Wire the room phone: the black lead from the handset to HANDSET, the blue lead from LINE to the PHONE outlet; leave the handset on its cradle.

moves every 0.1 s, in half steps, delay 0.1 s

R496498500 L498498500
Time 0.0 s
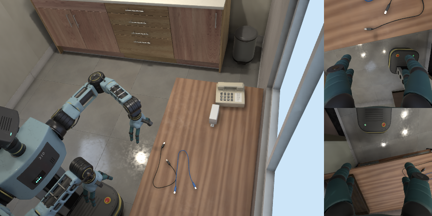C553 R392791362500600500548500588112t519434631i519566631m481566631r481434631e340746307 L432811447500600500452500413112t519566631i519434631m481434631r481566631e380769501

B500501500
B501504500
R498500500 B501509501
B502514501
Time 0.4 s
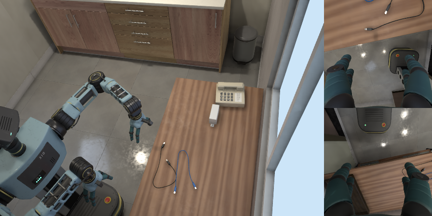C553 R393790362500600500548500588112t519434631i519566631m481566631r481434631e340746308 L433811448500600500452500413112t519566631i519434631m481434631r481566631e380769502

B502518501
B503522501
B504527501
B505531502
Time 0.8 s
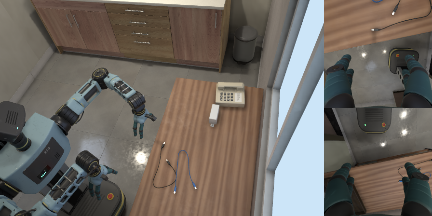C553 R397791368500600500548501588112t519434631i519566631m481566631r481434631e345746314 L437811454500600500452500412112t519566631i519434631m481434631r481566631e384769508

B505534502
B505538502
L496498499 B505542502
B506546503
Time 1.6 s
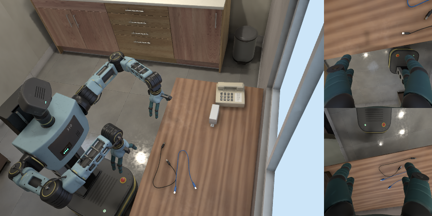C553 R420791401500600499546501589112t519434631i519566631m481566631r481434631e367746343 L459811487500600500453500412112t519566631i519434631m481434631r481566631e404769537

B508560503
B508562503
B508563504
B509564504
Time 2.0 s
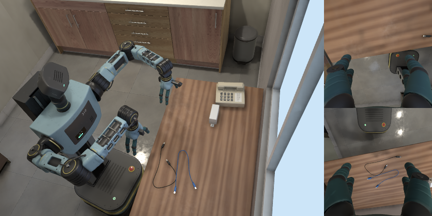C553 R436791423500600499546501589112t519434631i519566631m481566631r481434631e382746364 L473811509500600500454500411112t519566631i519434631m481434631r481566631e417769559

B509566504
B509567504
B509568504
B510568504
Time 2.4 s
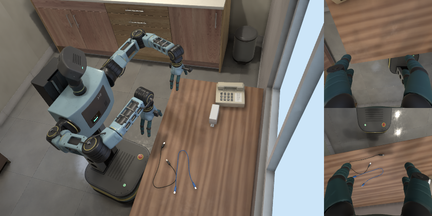C553 R450791444500600500545501589112t519434631i519566631m481566631r481434631e399746387 L487811530500600500455500411112t519566631i519434631m481434631r481566631e432769583

B509567503
B509567503
B509566504
B509566504
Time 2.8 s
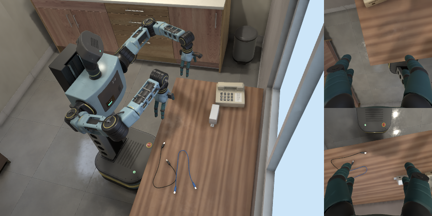C553 R469791472500600500544501590112t519434631i519566631m481566631r481434631e417746412 L504811559500600500456500410112t519566631i519434631m481434631r481566631e448769607

B508564504
B508563503
B508561503
B508559503
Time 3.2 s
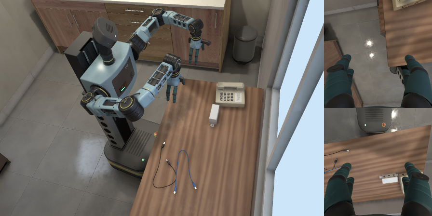C553 R484791496500600499543501590112t519434631i519566631m481566631r481434631e433746435 L519811583500600500457500410112t519566631i519434631m481434631r481566631e462769631

B508557503
B508554503
B507551503
B506548503
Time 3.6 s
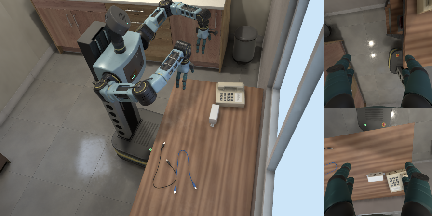C553 R498791517500600499542501591112t519434631i519566631m481566631r481434631e447746456 L532811605500600500458500409112t519566631i519434631m481434631r481566631e474769653

B506545503
B506541502
B505537502
B504533502
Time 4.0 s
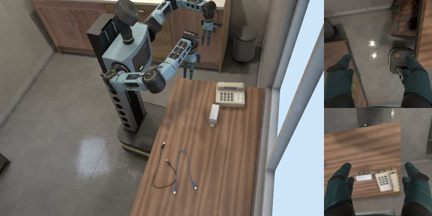C553 R508791533500600499541501591112t519434631i519566631m481566631r481434631e459746473 L541811622500600500458500409112t519566631i519434631m481434631r481566631e484769670

B504530502
B504526501
B503521501
B502516501
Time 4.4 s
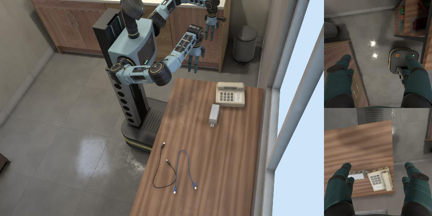C553 R515791544500600499541501591112t519434631i519566631m481566631r481434631e466746484 L548811632500600500459500409112t519566631i519434631m481434631r481566631e490769681

B501512501
B501508500
hold
hold
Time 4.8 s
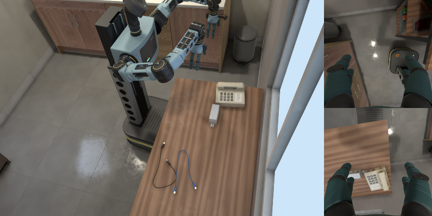C553 R517791548500600499541501591112t519434631i519566631m481566631r481434631e469746489 L550811637500600500459500409112t519566631i519434631m481434631r481566631e493769686

hold
hold
hold
E499500
